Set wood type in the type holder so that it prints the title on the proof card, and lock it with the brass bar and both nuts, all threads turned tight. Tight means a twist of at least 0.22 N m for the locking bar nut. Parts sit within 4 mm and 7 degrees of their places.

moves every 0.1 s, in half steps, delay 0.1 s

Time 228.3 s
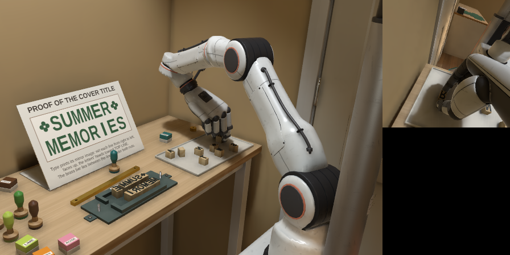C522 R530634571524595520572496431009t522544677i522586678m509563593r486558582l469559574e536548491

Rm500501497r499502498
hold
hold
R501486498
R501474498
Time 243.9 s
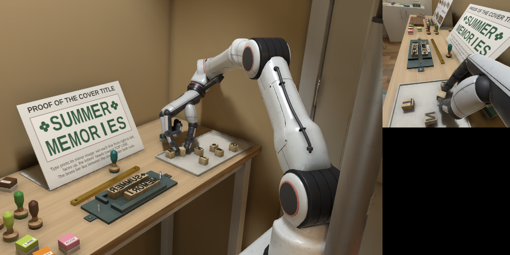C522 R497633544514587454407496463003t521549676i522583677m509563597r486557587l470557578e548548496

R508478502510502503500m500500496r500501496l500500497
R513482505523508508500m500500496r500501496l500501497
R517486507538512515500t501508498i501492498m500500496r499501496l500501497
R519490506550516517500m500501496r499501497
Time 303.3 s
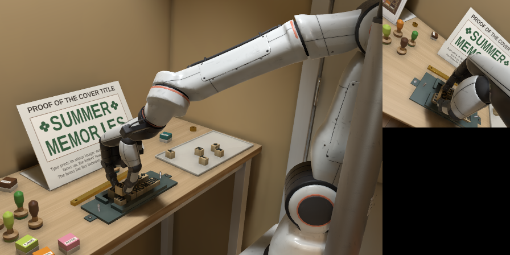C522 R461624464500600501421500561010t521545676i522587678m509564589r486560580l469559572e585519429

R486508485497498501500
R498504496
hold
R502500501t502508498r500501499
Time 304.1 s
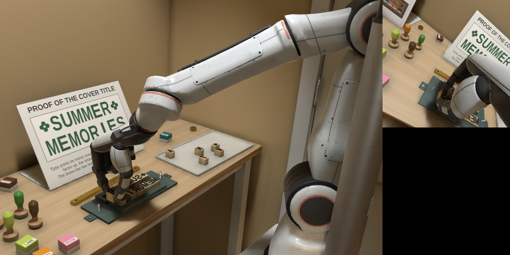C522 R458626460500600500420500561010t522545676i522587677m509564589r486561579l469559572e581518431

R503514502502504501500
R503518502
R502514501
R502508501
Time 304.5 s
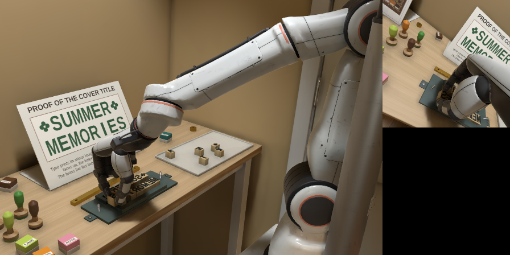C522 R459629460500600501422499562010t522545676i522587677m509564589r486561579l469559572e580518431

R506504506
R511500513
R513498517
R513498517
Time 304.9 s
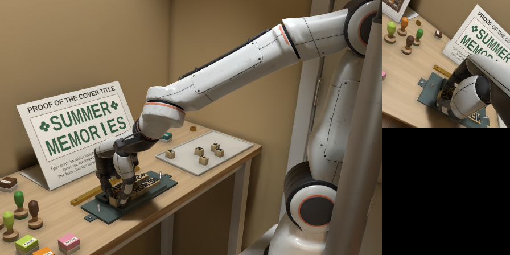C522 R460630462499600501422499562010t522545676i522587677m509564589r486561579l469559572e580518431

R511498513
R507500508
R502502504
R502504501
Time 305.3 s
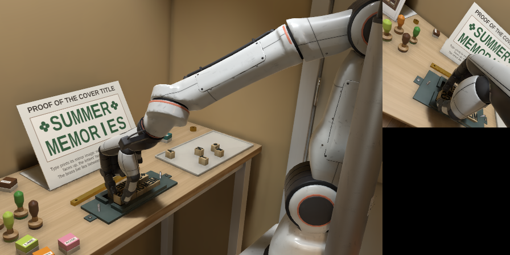C522 R462630464499600501422499562010t522545676i522587677m509564589r486561579l469559572e582519430

R503506499
R503506499
R503504499
R503504499t500506499i500494499
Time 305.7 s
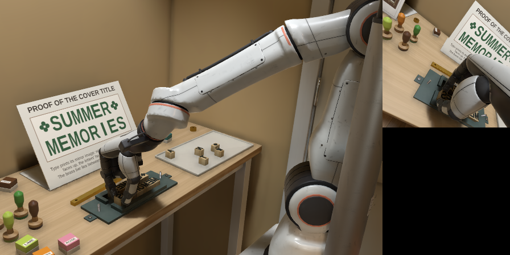C522 R462632464500600501422499562010t522545676i522587678m509564589r486561579l469559572e581518430

Rt500502500i500498500
Rt500499500i500500499
Rt500498500i500500499
Rt500497500i500501500
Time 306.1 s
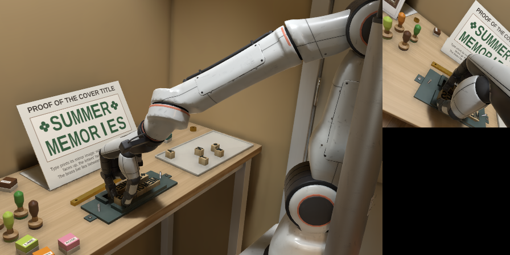C522 R462632464499600501422499562011t522544676i522589677m509564589r486561579l469559572e581518430

Ri500501500
hold
Rm500500501r500500501l500500501
Rt500499500i500501500m500500503r500499502l500499502
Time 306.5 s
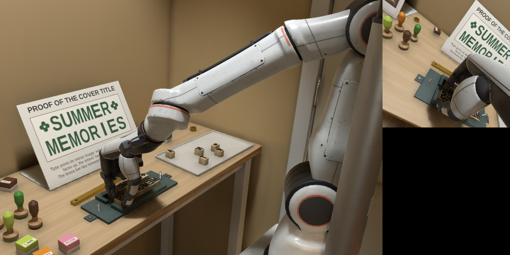C522 R462632464500600501422499562014t522542676i522590677m509564590r486561579l469559572e581518430

Rt500498500i500502500m500498509r500497509l501497508
Rt500498501m500499506r500499507l501498505
Rm500497507r500499504
Ri499501501m499498505r500500503l500500502
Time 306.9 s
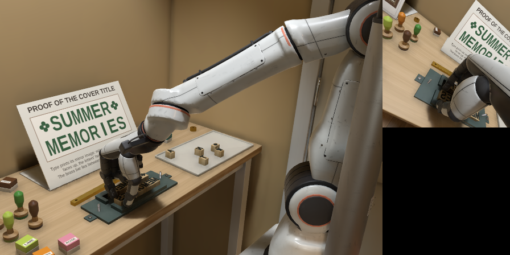C522 R462632464499600501422499562016t522540677i522592677m510562597r486559587l469557578e581518430

hold
R501500503m500501503r500500503
Rr500499502l501500502
Rr500499502
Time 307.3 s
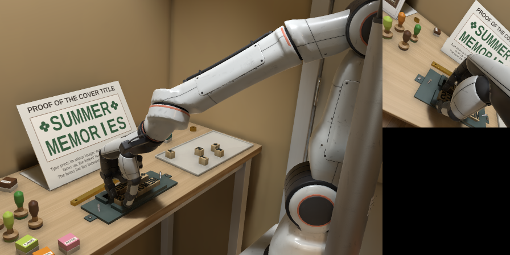C522 R462632464499600501422499562015t522540677i522592678m509561602r486558590l469557580e581518430

hold
Rm499501501l501499501
hold
R502498501
Ri499501499
hold
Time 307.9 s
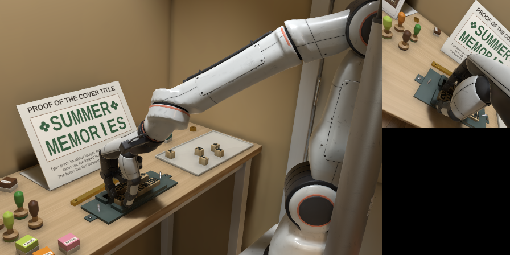C522 R462632464499600501422499562016t522540677i522593678m509562603r486557591l470556582e581518430

R502496501
R502486501
R502472501
R502464501
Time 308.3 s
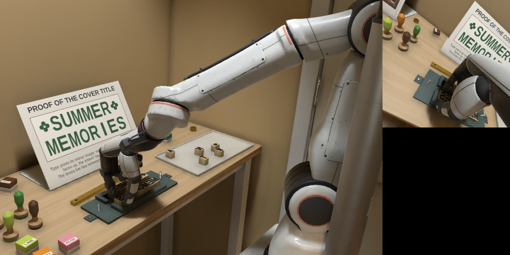C522 R462629464499600501422499562016t522540677i521593677m509562603r486557591l470556582e583519430

R506466506500504500500t500495500i500505501l500500501
R514480520500510500500t500492500i501508501m499500501r500500501l500500502
R527492538500518500500r500500502
R543500561500530500500m499500502
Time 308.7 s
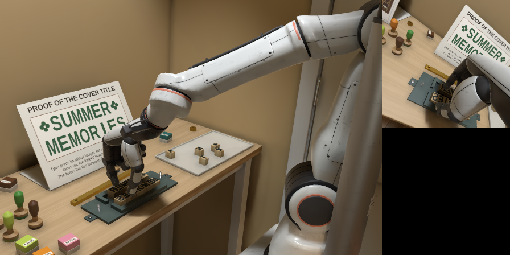C522 R465624469499600501427499568026t521533677i523599678m508562604r486557592l470556584e586519429

R555500577500538500500
R562500589501542498500t500499500
R565500592503544499500
R565500592503546499500
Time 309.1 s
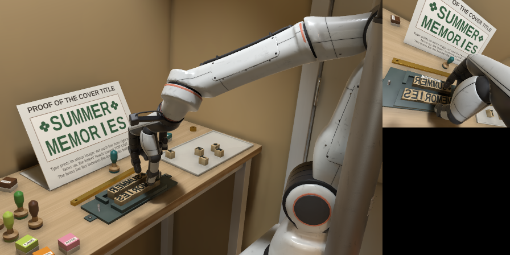C522 R476624484499600500447499585028t521532677i523601678m508562605r486557593l470556584e588520426

R565500592504546498500
R563500591504544498500
R565500592504546498500
R567500593504546498500
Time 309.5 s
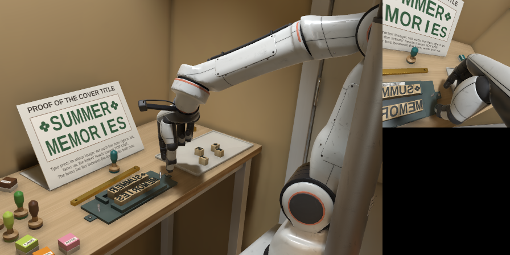C522 R492624507499600501483499599028t521532677i523601678m508562605r486557593l470556584e584519423

R565500592505546496500
R565502592505546496500i499500500
R566502595504546498500
R567500593504546498500m501500500
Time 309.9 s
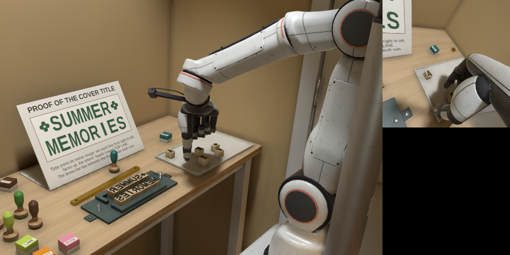C522 R507625527499600501517499599029t521532677i522601678m508562605r486557593l470556584e575518427

R565500592505546496500
R565500592505546496500
R560502585505542496500
R549508572505534496500
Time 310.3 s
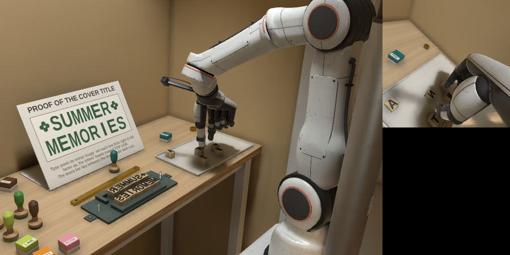C522 R519625544501600502545498589029t521532677i522601678m509562605r486557593l470556584e567518435

R535516552504526498500
R520516530504516498500
R508512509
R503506502
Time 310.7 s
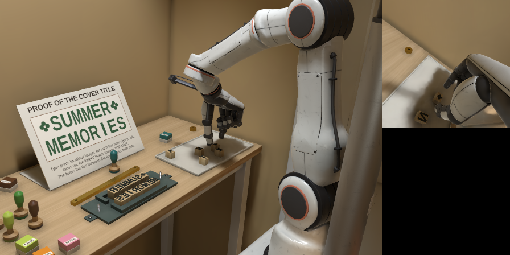C522 R526628554502600503559497580029t521532677i522601678m509562605r486557593l470556584e561519445

hold
hold
R500498500500502500500
hold
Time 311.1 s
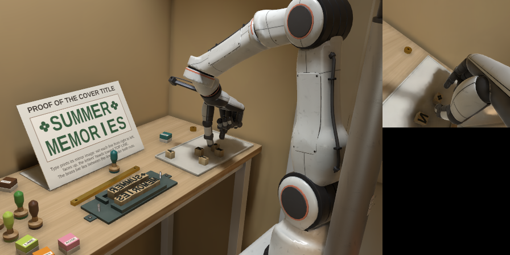C522 R526628554503600503560496580029t521532677i522601678m509562605r486557593l470556584e560519446

R500500500500500500500
R501500498
Rt500502500i499497500
R500500500t500506500i499494500
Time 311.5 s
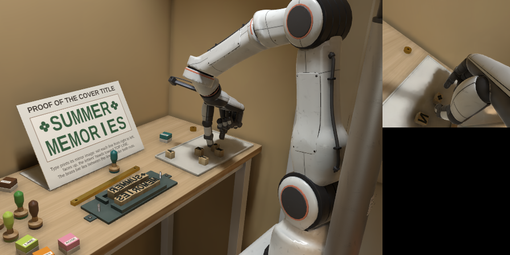C522 R526628554503600503560496580028t521532677i522601678m509562605r486557593l470556584e560519446

R500506500
R502510501499500502500t500505500i500495500
R503516499t500503499i500495499
R503518499t500501500i500498500
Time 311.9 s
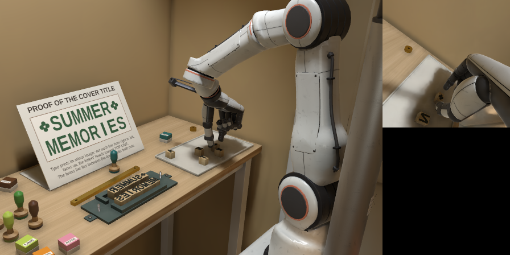C522 R526630554502600503560497580019t522538677i521595679m509562605r486557593l470556584e560519446

R501518498t500501500
R501514498
R501510498
hold
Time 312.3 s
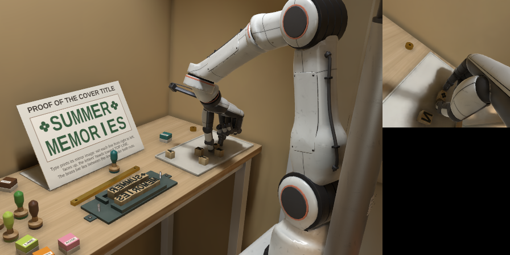C522 R526634554502600503560497580018t522539677i522594679m509562605r486557593l470556584e559520448

hold
Rt500501500i500496499
Rt499505500i500493499
hold
Rt500505500i501496500
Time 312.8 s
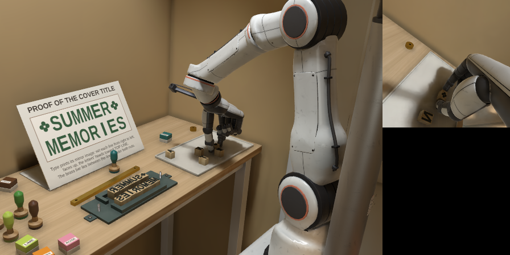C522 R526634554502600503560497580011t521543677i522589678m509562605r486557593l470556584e559520448

Rt501500500i500501500
Rt500503499i500497499m500500499
R500500500t500507498i500493498m500500496r500500496l500501497
Rt501510497i501490497l501501496
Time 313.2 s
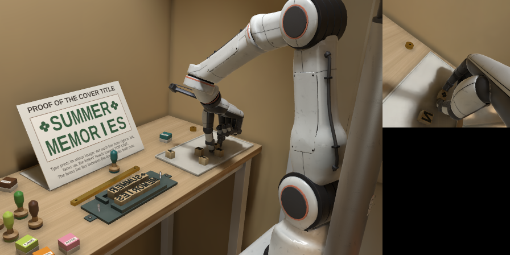C522 R526634554502600503560497580010t521544676i522588678m509562604r486557593l470556584e559520448

Rt501509498m500500495r500500496
Rm500500496r500500496l501501497
Ri501492498m500500496r500500496l501501497
Rt501509498m500500496r500501496l501501497
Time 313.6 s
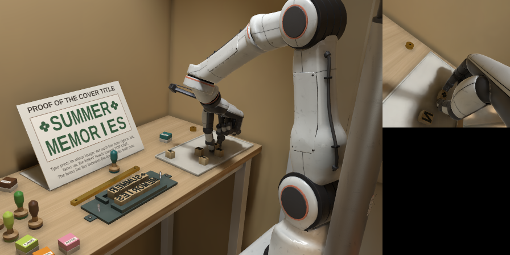C522 R526634554502600503560497580009t521544676i522587677m509563599r486557588l470557579e559520448

Rm500500496r500501496l500501497
Rm500500496r499501496l500501497
Rm500500496r499501496l500501497
Rm500500496l500501497
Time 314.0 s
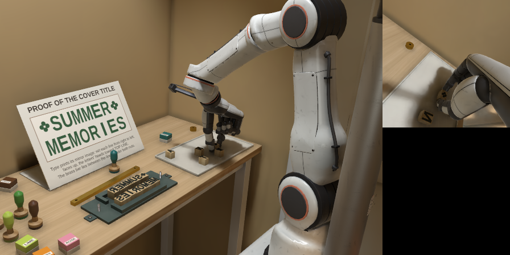C522 R526634554502600503560497580009t521545676i522587678m509563594r486558583l470558575e559520448

R502498497m500500496r500502498
hold
Rm500501498r500502498l500500499
R500500500
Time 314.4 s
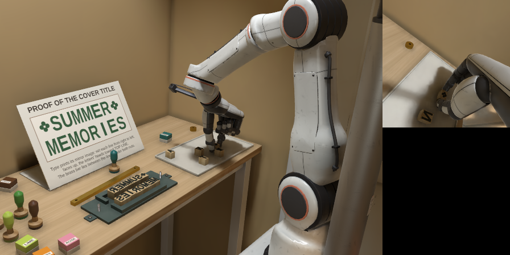C522 R526634554502600503560497580010t521545676i522587678m509564589r486560580l469559572e559520448

hold
R500496500
R500492500
R501484498
R503472499
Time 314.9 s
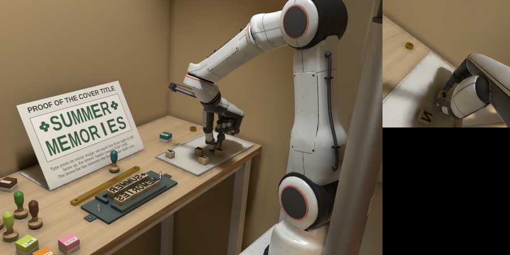C522 R526633554502600503560497580010t521545676i522587678m509564589r486561579l469559572e559520448

R501464498
R498462496
R488470484500506500500
R473482466500518500500
